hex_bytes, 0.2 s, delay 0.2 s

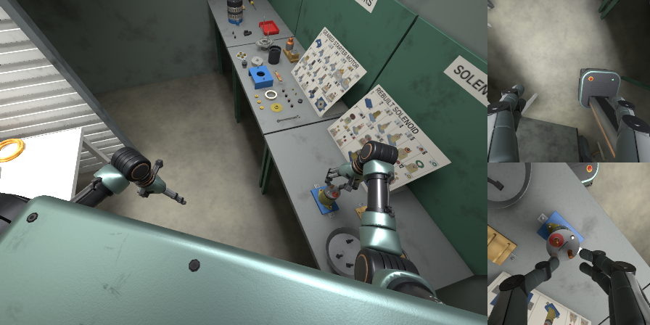R 363 719 324, -10 99 6, -88 -12 46, 29, tips 0 -23 145, 12 24 147, -12 24 147. L -287 681 256, 0 100 0, 97 0 -24, 126, tips 0 75 145, 12 -74 147, -12 -74 147. Base. Camera 1660, 0 86 50, 100 0 0

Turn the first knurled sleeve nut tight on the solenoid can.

7897EA80580D752D51BAA800800800800800800800800800800800800800800800000800800800800800800800800800800800800
